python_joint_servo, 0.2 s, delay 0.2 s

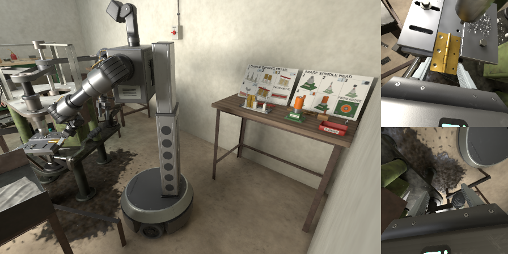R joints 90 28 -126 122 -51 -22 118, 404 -179 752, 7 12 -99, -86 51 0, 78. L joints 57 2 -95 64 -35 -61 -48, 625 23 655, 65 9 -75, 15 -99 1, 61. Torso joints 686. Base. Camera -316 1129 1330, 5 -90 -44, -100 -5 0
right.servo_j([1.578, 0.481, -2.194, 2.135, -0.892, -0.381, 2.058])
right.gripper.move(0.078)
left.servo_j([0.991, 0.038, -1.665, 1.109, -0.607, -1.060, -0.833])
left.gripper.move(0.061)
torso.move(0.686)
base.move(0.000, 0.000, 0.000)

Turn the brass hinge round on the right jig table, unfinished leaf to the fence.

right.servo_j([1.578, 0.481, -2.194, 2.136, -0.892, -0.382, 2.058])
left.servo_j([0.991, 0.039, -1.666, 1.112, -0.606, -1.063, -0.832])
left.gripper.move(0.057)
